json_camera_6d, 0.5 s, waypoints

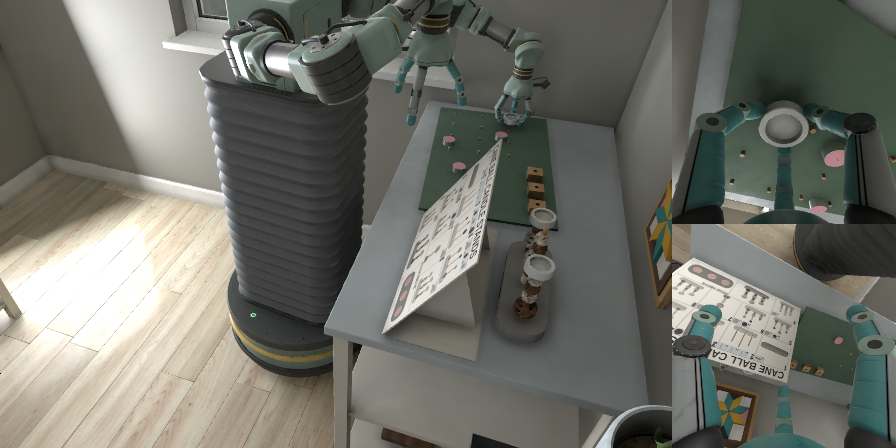R 183 -256 1056, 0 76 65, 42 -59 69, 142, tips 0 -82 147, 71 41 147, -71 41 147. L 586 -352 1687, 0 76 65, 63 50 -59, 50, tips 0 33 146, 30 -17 147, -28 -16 147. Base. Camera 857, 0 -76 -65
{"right": {"position": [0.183, -0.256, 1.056], "rotation": [-0.910, -0.267, 0.318, 0.416, -0.588, 0.694], "gripper": 0.142, "thumb": [0.000, -0.082, 0.147], "index": [0.071, 0.041, 0.147], "middle": [-0.071, 0.041, 0.147]}, "left": {"position": [0.586, -0.352, 1.687], "rotation": [0.777, -0.410, 0.479, 0.630, 0.502, -0.593], "gripper": 0.050, "thumb": [0.000, 0.033, 0.146], "index": [0.030, -0.017, 0.147], "middle": [-0.028, -0.016, 0.147]}, "base": [0.000, 0.000, 0.000]}

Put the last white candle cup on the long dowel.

{"right": {"position": [0.183, -0.256, 1.056], "rotation": [-0.910, -0.267, 0.318, 0.416, -0.589, 0.693], "gripper": 0.142, "thumb": [0.000, -0.082, 0.147], "index": [0.071, 0.041, 0.147], "middle": [-0.071, 0.041, 0.147]}, "left": {"position": [0.579, -0.425, 1.618], "rotation": [0.775, -0.409, 0.482, 0.632, 0.501, -0.591], "gripper": 0.033, "thumb": [0.000, 0.021, 0.143], "index": [0.016, -0.009, 0.141], "middle": [-0.012, -0.008, 0.141]}, "base": [0.000, 0.000, 0.000]}
